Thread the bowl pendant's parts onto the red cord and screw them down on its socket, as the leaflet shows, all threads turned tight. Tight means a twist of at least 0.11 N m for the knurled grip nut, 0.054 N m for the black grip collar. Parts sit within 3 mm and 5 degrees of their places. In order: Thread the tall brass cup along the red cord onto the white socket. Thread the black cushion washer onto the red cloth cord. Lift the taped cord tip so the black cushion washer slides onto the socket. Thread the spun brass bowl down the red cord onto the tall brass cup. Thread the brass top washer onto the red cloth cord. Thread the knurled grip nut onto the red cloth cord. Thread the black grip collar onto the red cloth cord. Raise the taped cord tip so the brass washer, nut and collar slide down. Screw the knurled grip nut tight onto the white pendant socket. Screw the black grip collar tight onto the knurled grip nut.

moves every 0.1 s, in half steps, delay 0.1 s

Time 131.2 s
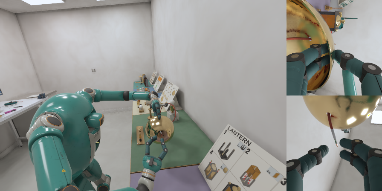C518 R511607389534450580406486531018t500482646i512517646m488517647e440592307 L515592419506527404501404473000t500507643i512490646m488489646e455586523

R515500511496486468500
R514498509496484468500
R514500509494484468500
R513498511494486470500
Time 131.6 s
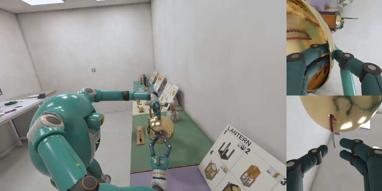C518 R514607391511448584402510519018t500482646i512517646m488517647e448596317 L515592419506527404501404473000t500507643i512490646m488489646e455586523

R509496515497492482500
R503494518
R501494518
R501494516
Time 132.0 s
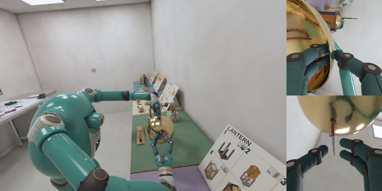C518 R515606394501449586403522514018t500482646i512517646m488517647e454597324 L515592419506527404501404473000t500507643i512490646m488489646e455586523

R501496510
hold
hold
hold
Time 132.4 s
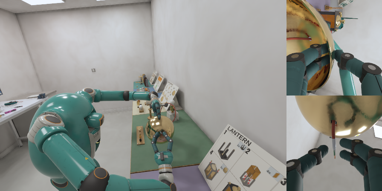C518 R515605396501449586403522514018t500482646i512517646m488517647e454597325 L515592419506527404501404473000t500507643i512490646m488489646e455586523

hold
R499498512
R501494522500502498500t500505500i500497501m500495500
R501494516i500496501m500494500
R502498504500500500500t500506500
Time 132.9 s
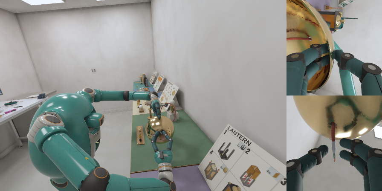C518 R515605398501449586404522515017t500482646i512517646m488516647e454596325 L515592419506527404501404473000t500507643i512490646m488489646e455586523

R500500500t500506500i500494500m500494500
Rt500505500i500494500m500494500
Rt500505500i500494500m500494500
Rt500501499i500494499m500498499
